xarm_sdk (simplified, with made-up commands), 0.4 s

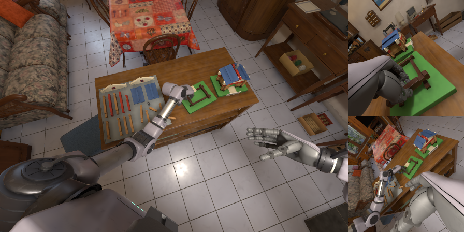R 399 -174 428, -50 80 -33, 77 24 -59, 96, tips 15 -12 123, 26 105 124, 5 106 125, -16 106 122, -40 102 103. L 632 155 72, 11 -8 -99, -84 52 -13, 8, tips 15 -35 124, 22 -59 125, 5 -58 125, -12 -43 56, -28 -40 51. Base. Head 30 69. Camera 209 28 838, 32 18 -93, 50 -87 0
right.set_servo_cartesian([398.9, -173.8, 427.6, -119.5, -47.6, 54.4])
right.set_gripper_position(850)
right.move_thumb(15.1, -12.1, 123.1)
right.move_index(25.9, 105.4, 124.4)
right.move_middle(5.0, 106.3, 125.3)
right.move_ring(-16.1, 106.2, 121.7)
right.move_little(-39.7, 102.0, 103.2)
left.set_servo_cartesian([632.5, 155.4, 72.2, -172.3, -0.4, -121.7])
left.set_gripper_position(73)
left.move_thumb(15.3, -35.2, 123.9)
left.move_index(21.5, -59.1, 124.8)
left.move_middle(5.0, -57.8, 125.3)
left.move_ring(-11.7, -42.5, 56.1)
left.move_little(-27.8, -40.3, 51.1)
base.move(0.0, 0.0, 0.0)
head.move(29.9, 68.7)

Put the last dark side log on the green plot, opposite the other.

right.set_servo_cartesian([398.6, -173.9, 427.4, -119.5, -47.6, 54.4])
right.move_thumb(15.0, -12.0, 123.1)
right.move_ring(-16.1, 106.2, 121.8)
left.set_servo_cartesian([642.6, 150.2, 62.6, -172.2, 0.0, -121.5])
left.set_gripper_position(0)
left.move_thumb(18.2, -61.8, 112.3)
left.move_index(20.5, -46.9, 120.1)
left.move_middle(5.0, -43.9, 118.5)
left.move_ring(-11.7, -42.6, 56.1)
left.move_little(-27.6, -40.4, 51.2)
